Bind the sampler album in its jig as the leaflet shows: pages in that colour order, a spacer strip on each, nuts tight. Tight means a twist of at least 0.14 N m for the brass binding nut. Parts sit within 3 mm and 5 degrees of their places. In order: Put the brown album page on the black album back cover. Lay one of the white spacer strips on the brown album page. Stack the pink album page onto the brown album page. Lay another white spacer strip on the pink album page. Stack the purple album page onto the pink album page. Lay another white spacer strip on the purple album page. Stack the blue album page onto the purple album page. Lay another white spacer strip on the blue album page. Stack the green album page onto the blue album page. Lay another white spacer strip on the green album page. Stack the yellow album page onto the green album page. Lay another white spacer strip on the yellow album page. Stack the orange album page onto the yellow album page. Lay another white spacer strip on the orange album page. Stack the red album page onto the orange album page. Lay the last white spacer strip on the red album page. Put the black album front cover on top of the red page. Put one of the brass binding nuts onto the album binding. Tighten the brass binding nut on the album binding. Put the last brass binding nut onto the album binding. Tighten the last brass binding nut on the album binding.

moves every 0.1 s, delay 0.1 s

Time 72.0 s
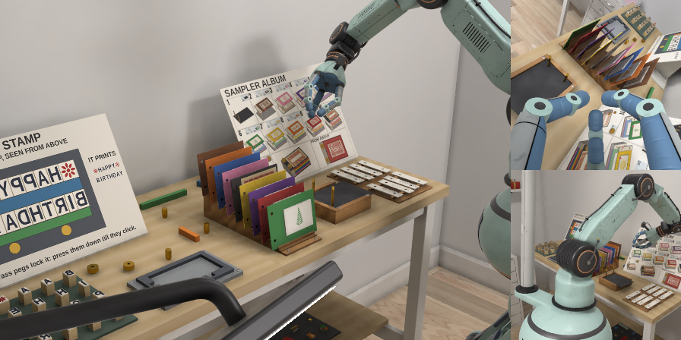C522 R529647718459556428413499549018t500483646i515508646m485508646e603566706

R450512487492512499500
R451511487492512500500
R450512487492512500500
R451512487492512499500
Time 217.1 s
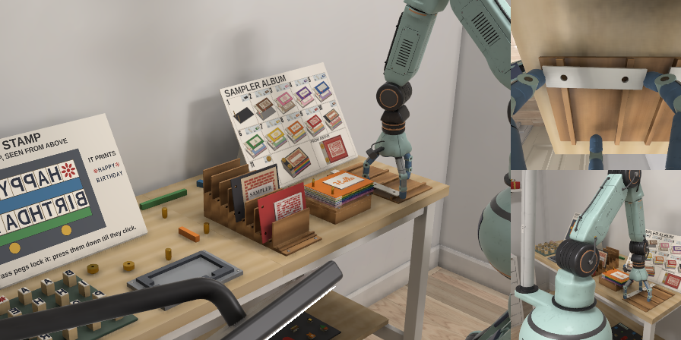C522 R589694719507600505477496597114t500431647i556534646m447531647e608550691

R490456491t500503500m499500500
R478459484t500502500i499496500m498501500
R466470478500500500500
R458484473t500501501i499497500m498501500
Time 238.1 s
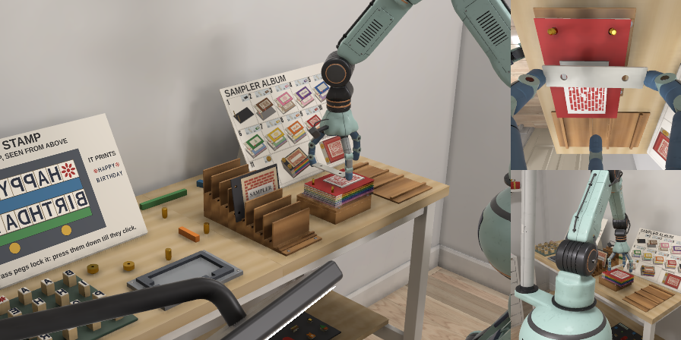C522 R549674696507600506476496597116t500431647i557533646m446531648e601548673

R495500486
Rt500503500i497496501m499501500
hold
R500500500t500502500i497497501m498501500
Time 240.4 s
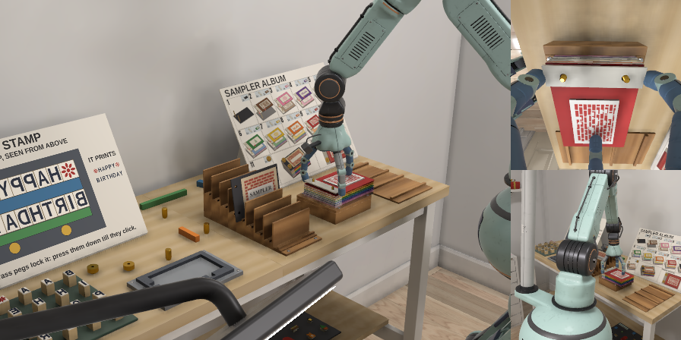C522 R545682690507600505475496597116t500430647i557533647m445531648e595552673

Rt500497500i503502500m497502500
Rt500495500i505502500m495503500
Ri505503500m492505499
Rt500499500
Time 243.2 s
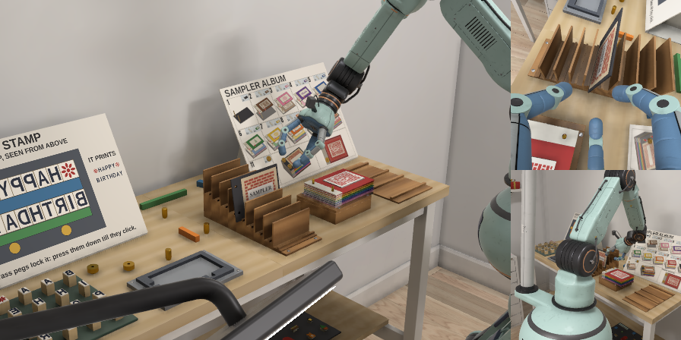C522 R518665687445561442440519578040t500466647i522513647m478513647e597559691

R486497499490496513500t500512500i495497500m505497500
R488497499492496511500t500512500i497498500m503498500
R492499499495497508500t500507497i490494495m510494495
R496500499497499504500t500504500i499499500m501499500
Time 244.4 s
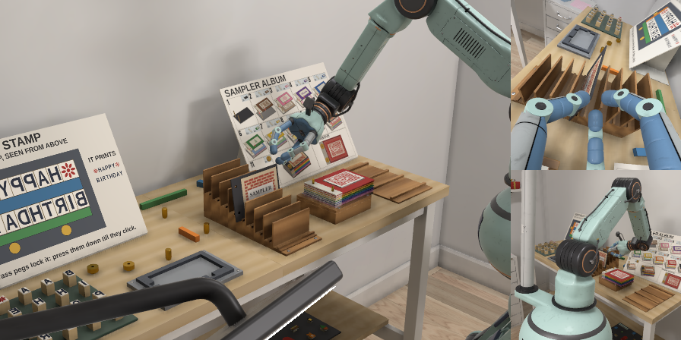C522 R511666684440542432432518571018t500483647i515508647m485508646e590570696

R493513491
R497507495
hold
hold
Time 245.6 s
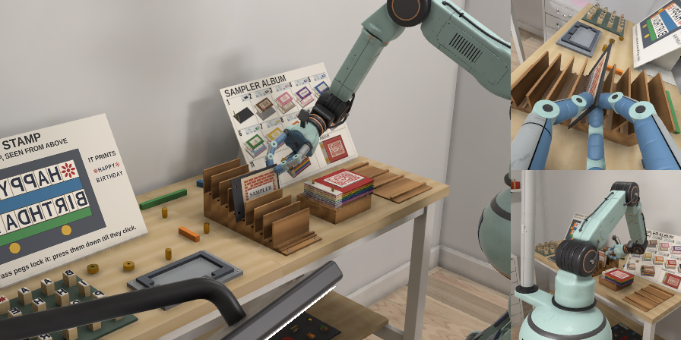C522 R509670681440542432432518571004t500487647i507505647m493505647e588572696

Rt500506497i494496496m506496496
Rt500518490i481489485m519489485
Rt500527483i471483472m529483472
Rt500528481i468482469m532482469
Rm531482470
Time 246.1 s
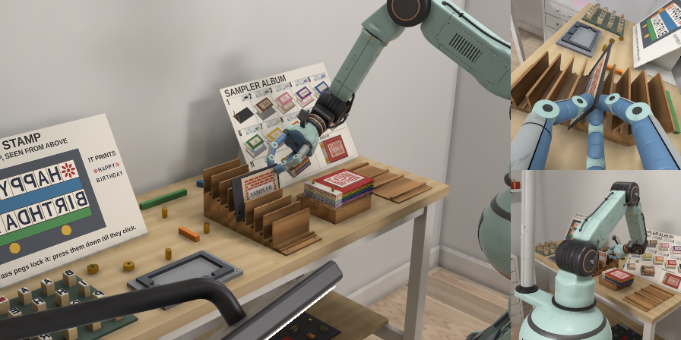C522 R509670681440542432432518571000t500490646i505503645m495503645e588572696

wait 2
R503490505
R507479512
R514470520
R521466526
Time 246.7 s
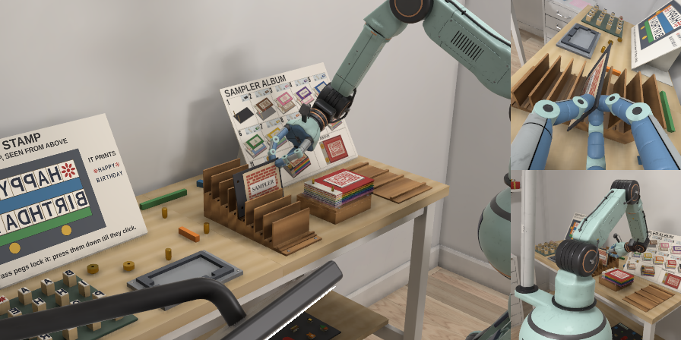C522 R511664685439542432432518572000t500491646i505503645m495503645e593567696

R528472532
R533482536
R536491537
R537498536499499498500
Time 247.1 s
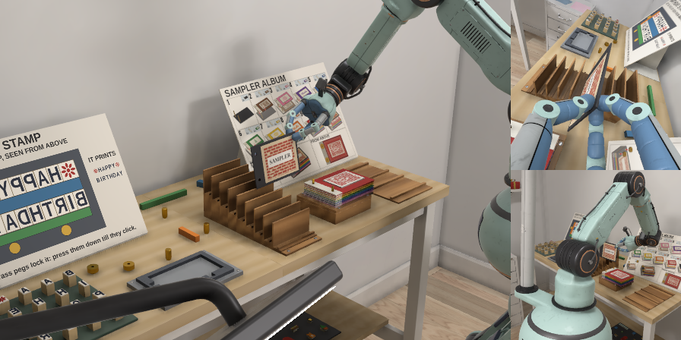C522 R526653701439542433433518572000t500491646i505503645m495503645e603561701

R535502532495500494500
R530505525491500491500
R522507517489500488500
R515507510488501486500
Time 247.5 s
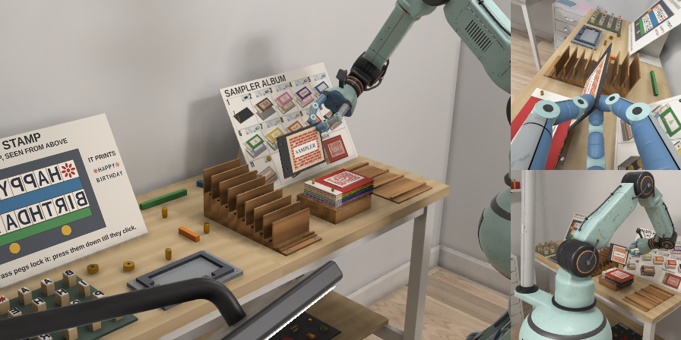C522 R540655712444541428436534569000t500491646i505503645m495503645e608564709

R511507505487501486500
R510507503487501487500
R509507502487501487500
R508508502487500486500
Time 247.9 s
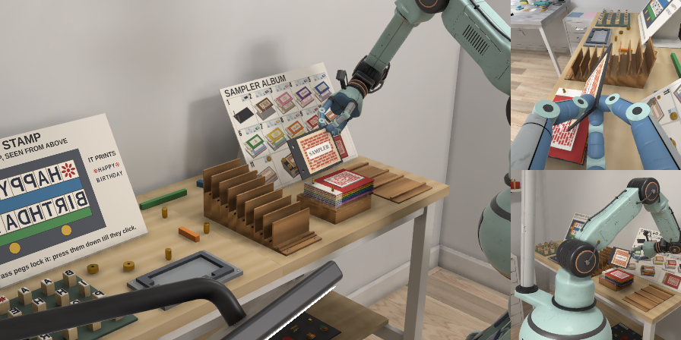C522 R545658714451537421447559561000t500491646i505503645m495503645e607570713

R508509502487500486500
R508509502487501487500
R508510502487501487500
R509511502488501486500
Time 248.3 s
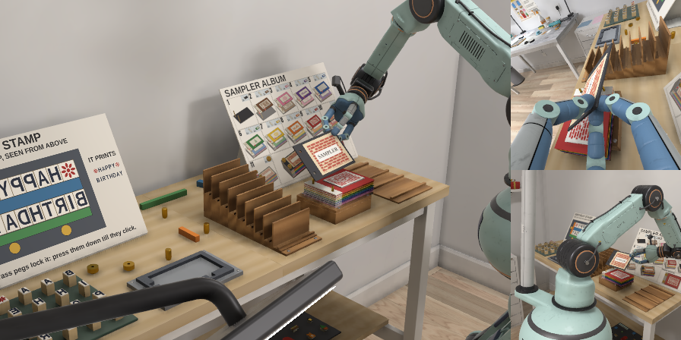C522 R548661714457531416460577549000t500491646i505503645m495503645e605577718

R509512502488501486500
R509512502487501487500
R508513502487501487500
R508513501488501487500
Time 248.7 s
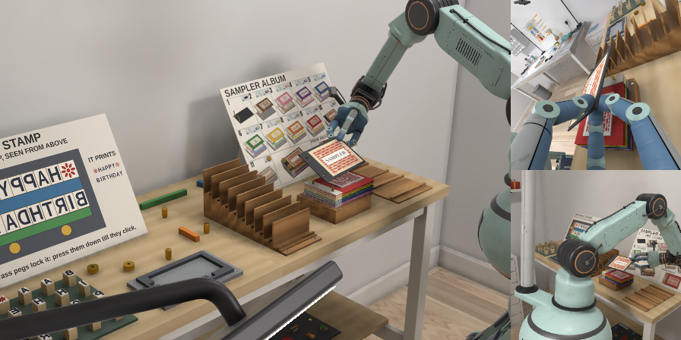C522 R552666715461523411478592533000t500491646i505503645m495503645e605586722

R509514501487501486500
R509514502487501487500
R508513502489501488500
R507511501491501490500
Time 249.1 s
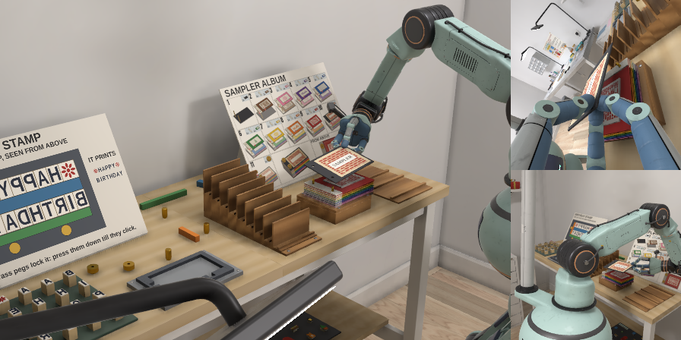C522 R556672716464513408498599515000t500491646i505503645m495503645e605596726

R504507501493501493500
R502504501496500496500
hold
hold
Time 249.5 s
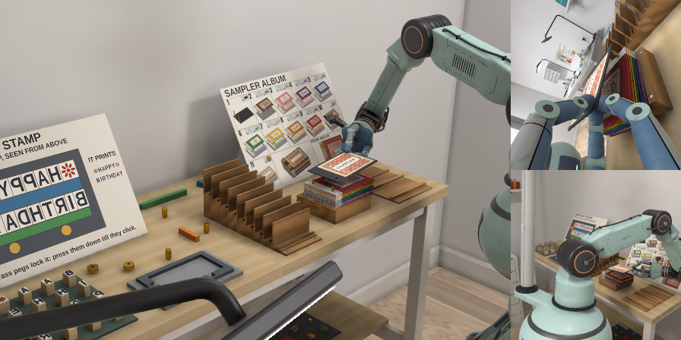C522 R558674716464509407508599507000t500491646i505503645m495503645e605599728

hold
R498503497500501500500
R496506495499502500500
R496507495
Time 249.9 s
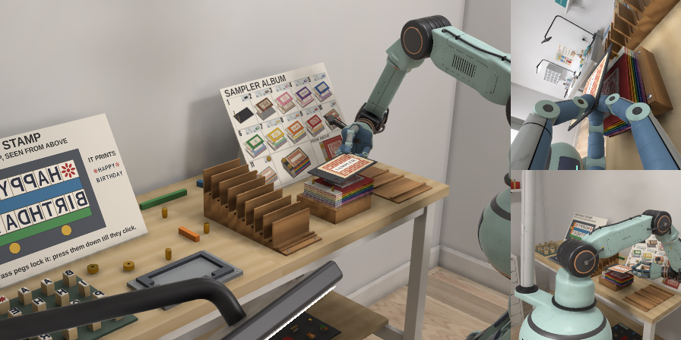C522 R557676715463508407508600506000t500491646i505503645m495503645e604600727

R497507497500501501500
R498506498
R499506499
R500507500
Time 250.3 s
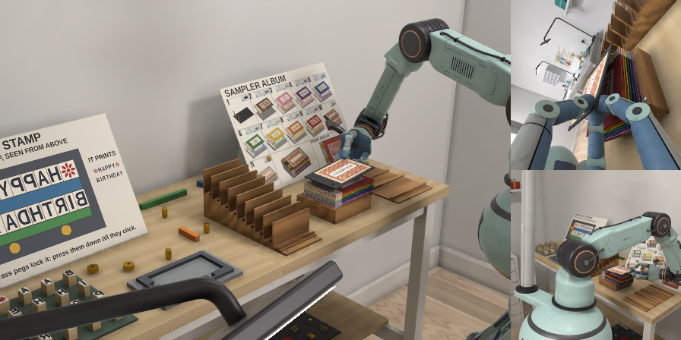C522 R556679714462508408507600506000t500491646i505503645m495503645e603602727

R500507500
R500504500
R500502500
hold
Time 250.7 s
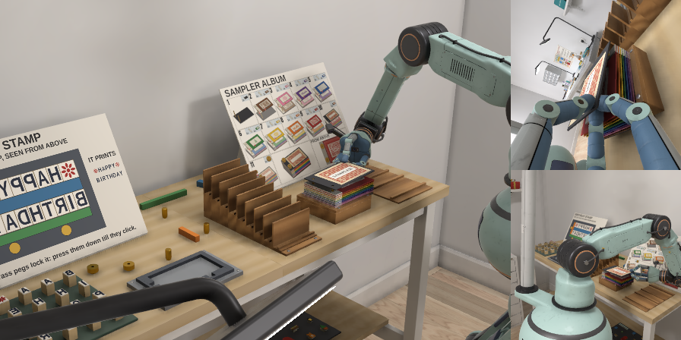C522 R556680714462508408507600506000t500491645i505503645m495503645e603604728

hold
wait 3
R501500500
hold
hold
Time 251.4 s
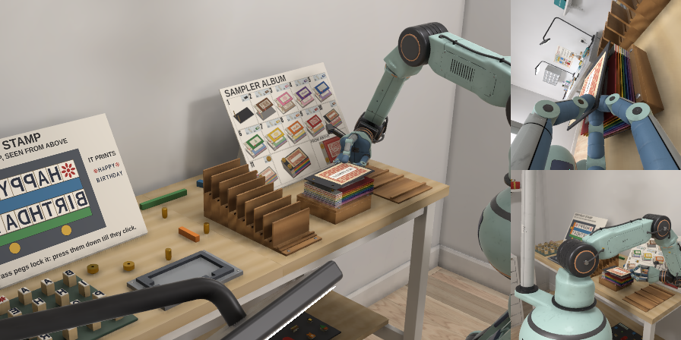C522 R556681714462508408507600506000t500491645i505503645m495503645e603604728

R500499501
R499500501
R499500500
R499500499
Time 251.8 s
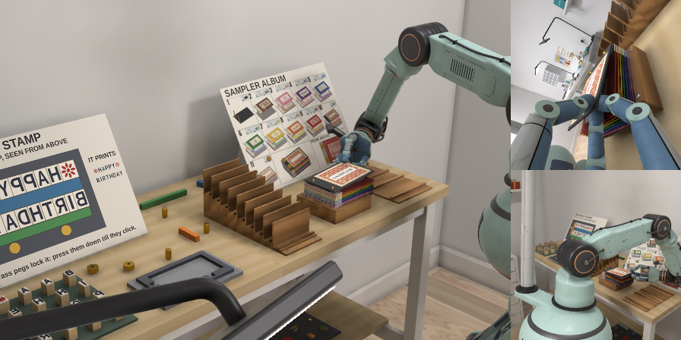C522 R556681714462508408507600506000t500491645i505503645m495503645e603604728

R499500499
R500500498
R501500498
R502500499
R501500500
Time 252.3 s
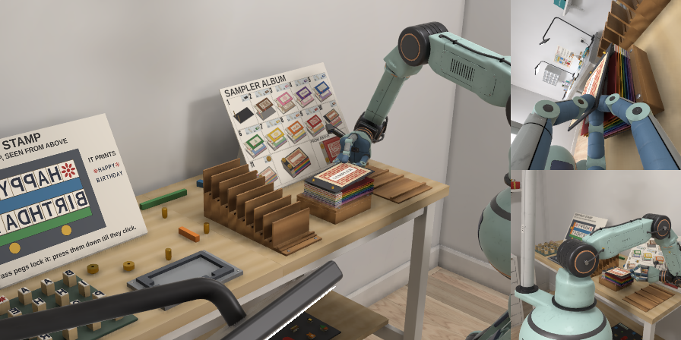C522 R556681714462508408507600506000t500491645i505503645m495503645e603603728

R500500501
R499500501
hold
hold
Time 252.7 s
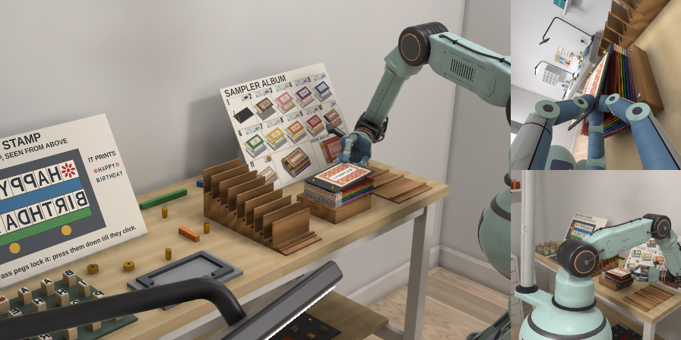C522 R556681714462508408507600506000t500491645i505503645m495503645e603604728

hold
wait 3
R499498499501500499500
R499497499502500497500t500521487i475485479m524486479
Rt500507496i491494494m509495494
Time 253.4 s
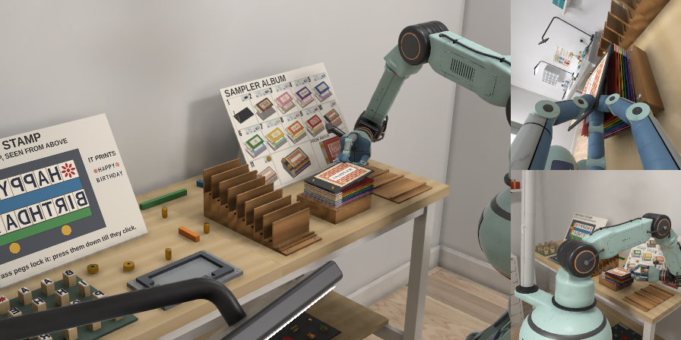C522 R556680714462511408510599508000t500490646i505503646m495503645e603602727

Rt500499500i501500500m499500500
Rt500497500i502501500m498501500
Rt500496500i504502500m496502500
Rt500492500i508504500m493504500
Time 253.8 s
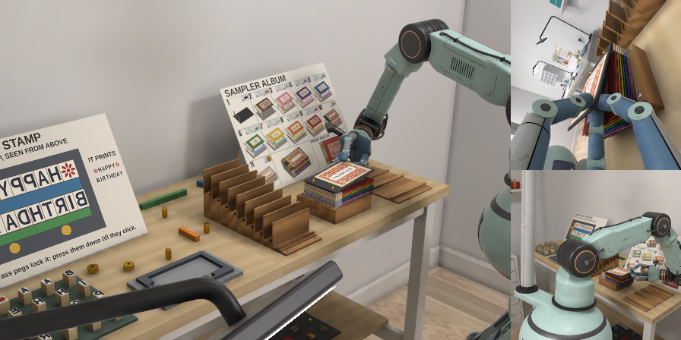C522 R556680714462511408510599508007t500486646i508505646m492505646e603602727

Rt500492500m493504500
Rt500497501m494503501
Ri503502501
hold
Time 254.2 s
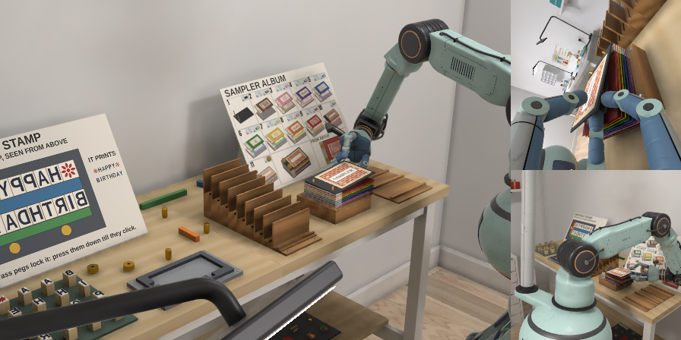C522 R556680714462511408510599508019t500481647i514509646m486509646e603602727

Rt500501500
Ri501500500
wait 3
R503500508
R506500516
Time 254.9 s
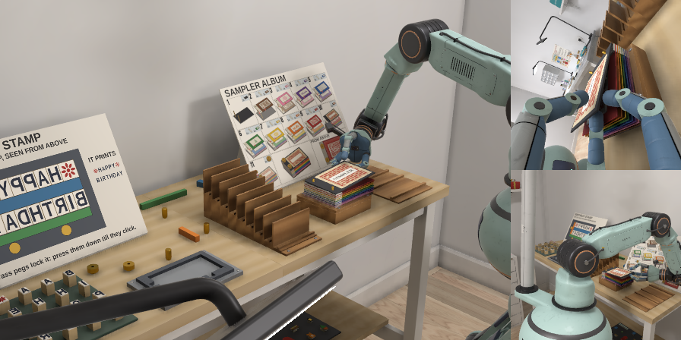C522 R556680715462511408510599508020t500482647i516509647m485509646e604602728

R508497519
R508492518501500500500
R504482511505500498500
R499473501509500496500
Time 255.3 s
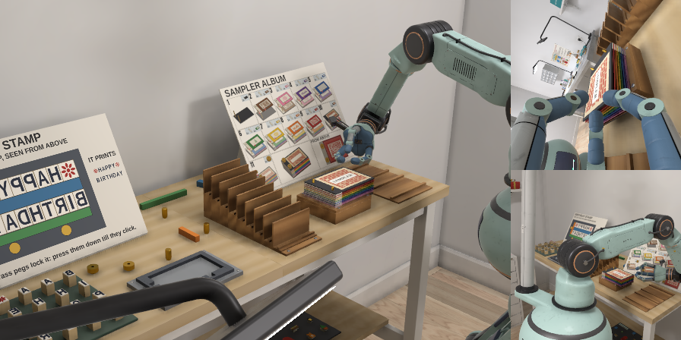C522 R559676722462514408511599511020t500482647i516509647m485509646e607600729

R495473495513500495500
R494479492515499494500
R493483491516499493500
R491484490517500493500
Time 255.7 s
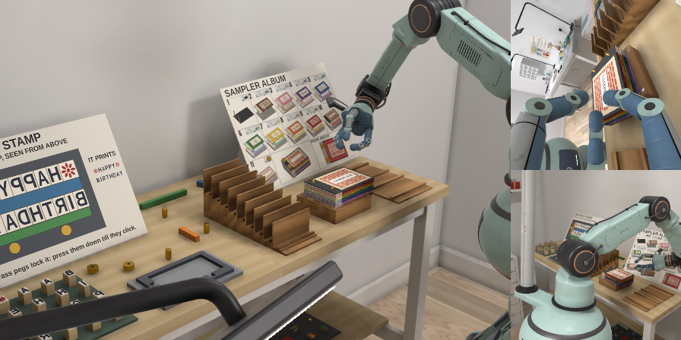C522 R557667720465537414520593532020t500482647i516509647m485509646e607580721

R490486488517500494500
R489487487517500493500
R489488486517500493500
R489490486517500493500
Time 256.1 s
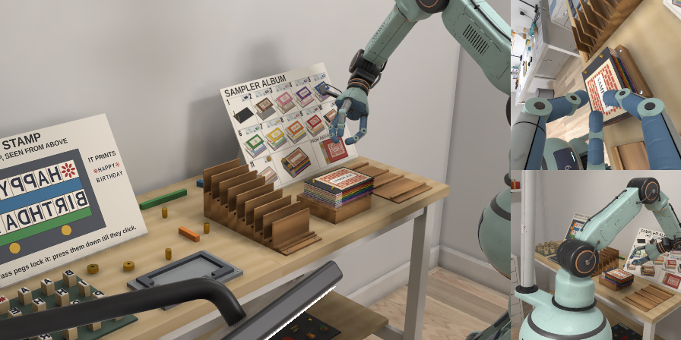C522 R552662714470561426528579554020t500482647i516509647m485509646e607564708

R488491485517500493500
R487492484517500493500
R487493484517500493500
R487494484517500493500
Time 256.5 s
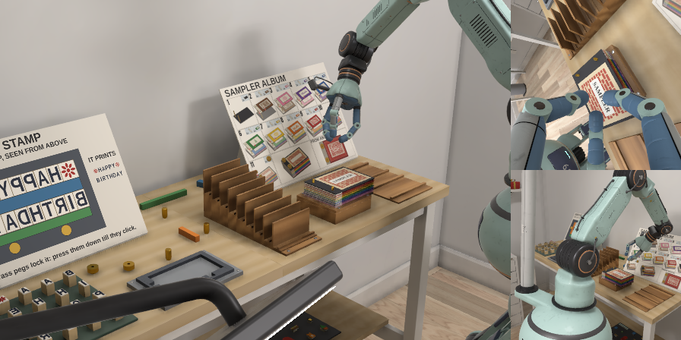C522 R547659708478580445536559572020t500482647i516509647m485509646e608553694

R487495484516500493500
R487495484516500493500
R487496484517500493500
R487497484517500494500
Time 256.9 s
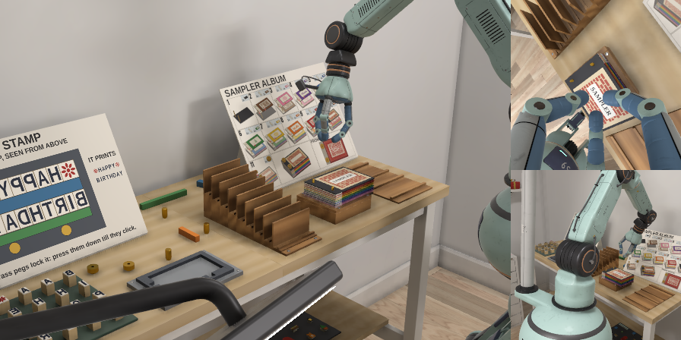C522 R541657702487594467541535584020t500482647i516509647m485509646e607547683

R487498483517499494500
R487498484517500493500
R488498485515500494500
R490499487512500495500
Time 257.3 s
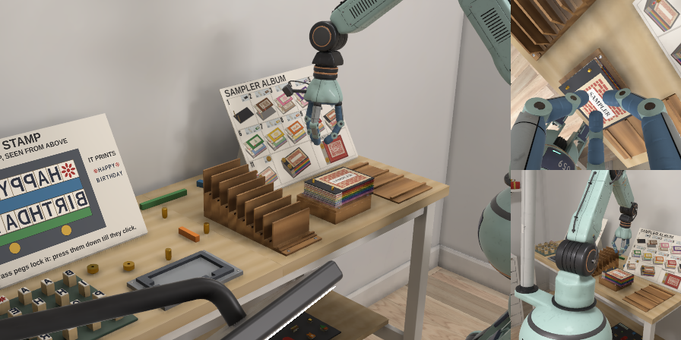C522 R535657695498600493543507590020t500482647i516509647m485509646e605545674

R493499492509500497500
R496500496505500498500
R499500498502500499500
hold
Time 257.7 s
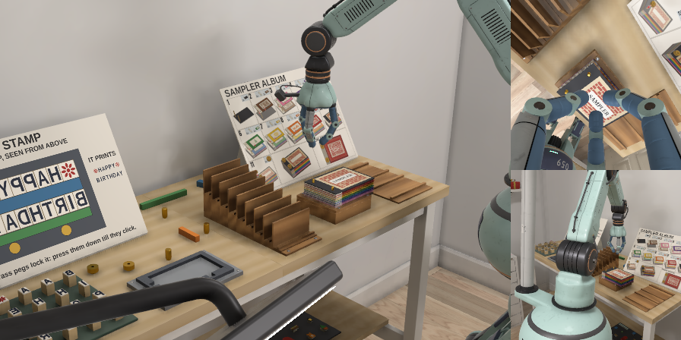C522 R534656693500600500543500590020t500482647i516509647m485509646e603545671

hold
hold
B501503500
B501506500
B502509500
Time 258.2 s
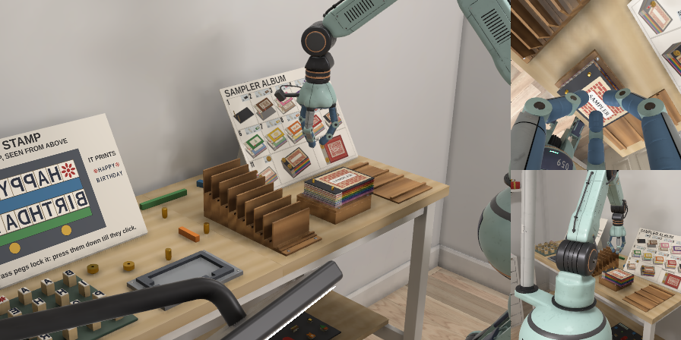C522 R533656693500600500543500590020t500482647i516509647m485509646e602545670

B502511500
B503514500
B504516500
B504519500
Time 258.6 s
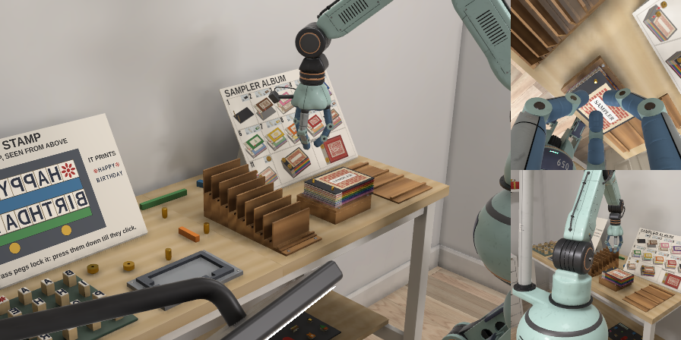C522 R529656688500600500543500590020t500482647i516509647m485509646e598545666

B505522500
B505524500
B506526500
B506528500
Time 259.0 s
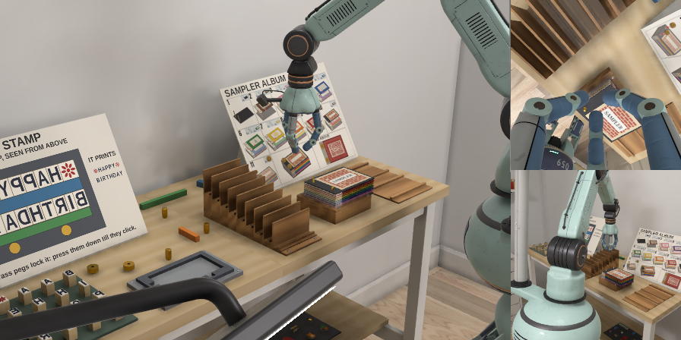C522 R520656680500600500543500590020t500482647i516509647m485509646e590545659

B507530500
B507532500
B507534500
B508535500
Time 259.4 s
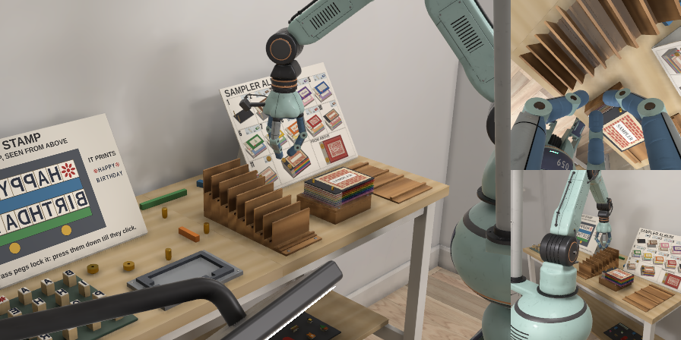C522 R510656671500600500543500590020t500482647i516509647m485509646e580545649

B508536500
B508537500
B508538499
B508538499
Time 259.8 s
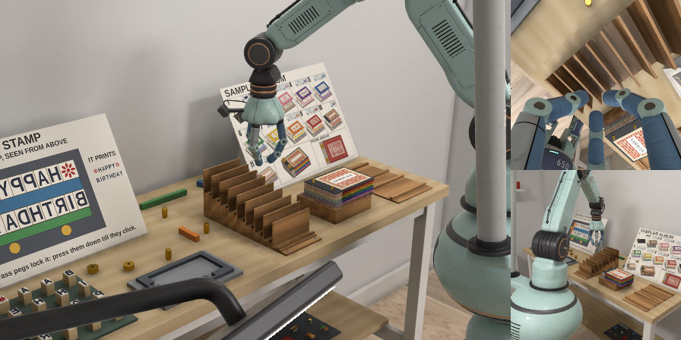C522 R497656658500600500543500590020t500482647i516509647m485509646e568545638

B509539500
B509539500
B509539500
B508538500
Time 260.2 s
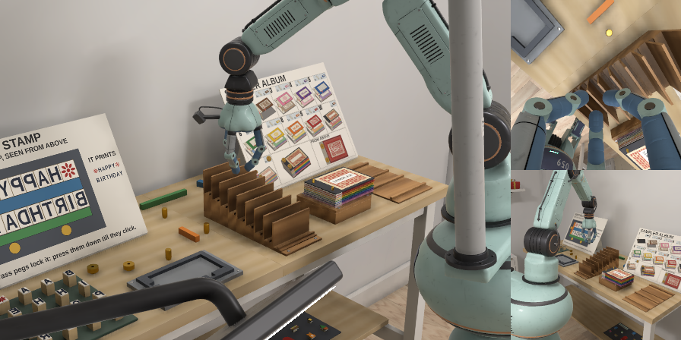C522 R485656647500600500543500590020t500482647i516509647m485509646e555545625

B508538500
B508537500
B508537500
B508536500
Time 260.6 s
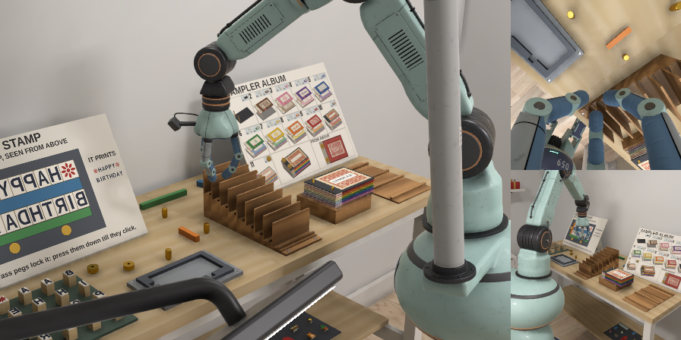C522 R471656634500600500543500590020t500482647i516509647m485509646e542545614

B508534500
B507533500
B507531500
B506529500
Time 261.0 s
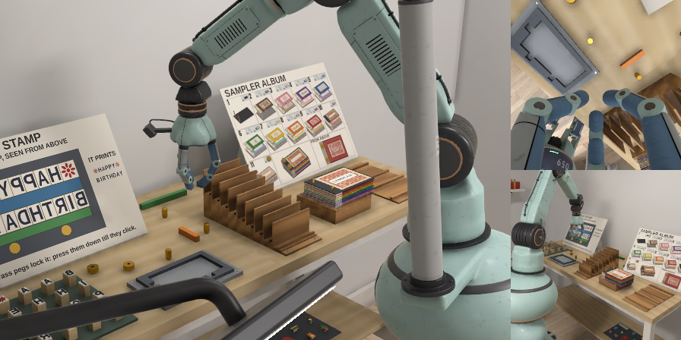C522 R461656624500600500543500590020t500482647i516509647m485509646e531545603

B506527500
B506526500
B505523500
B504520500
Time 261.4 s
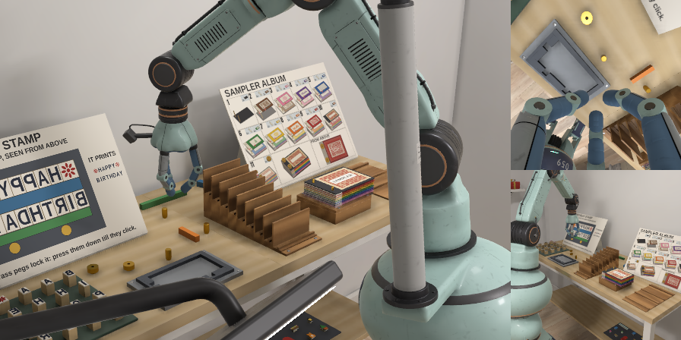C522 R453657617500600500543500590020t500482647i516509647m485509646e523545595

B504518500
B504516500
B503513500
B502510500
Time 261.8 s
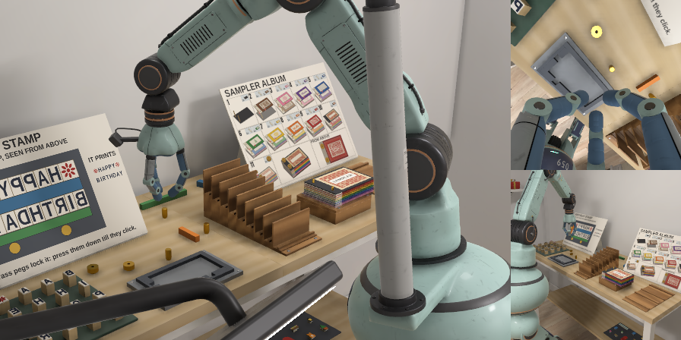C522 R448657612500600500543500590020t500482647i516509647m485509646e517545590

B501507500
B501504500
hold
hold
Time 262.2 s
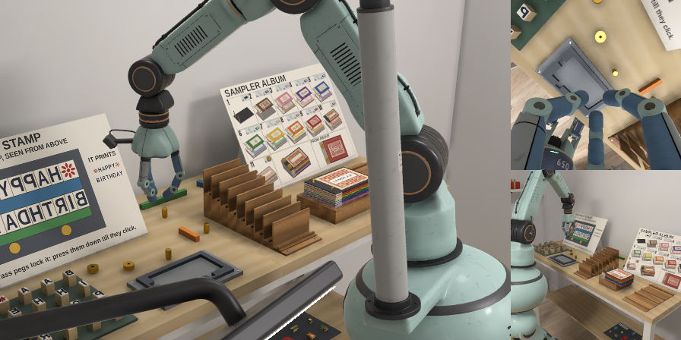C522 R446656611500600500543500590020t500482647i516509647m485509646e516545589

hold
R500500500
hold
hold
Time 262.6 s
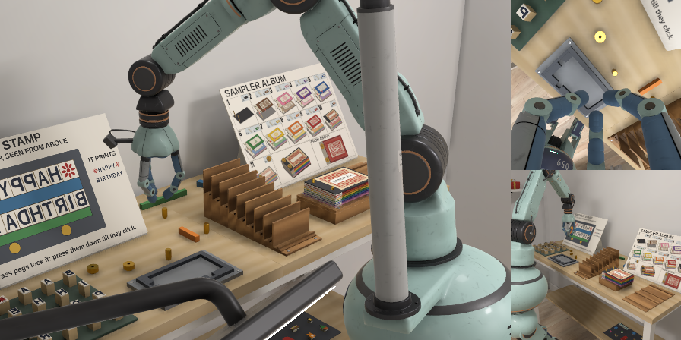C522 R446656611500600500543500590020t500482647i516509647m485509646e516545589

hold
R492502500500494500500t500493500i506504500m494503500
R484504499500489500500t500492500i507504500m493504500
R479509499500486500500
R479514500500483500500
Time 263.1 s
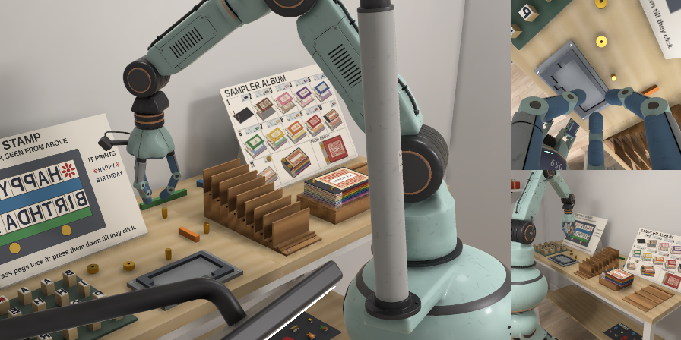C522 R442658611500600500533500594032t500475647i521512647m480512646e511549590

R482518500500482500500
R485520500500483501500
R487522500500483501500
R489523500500483501500
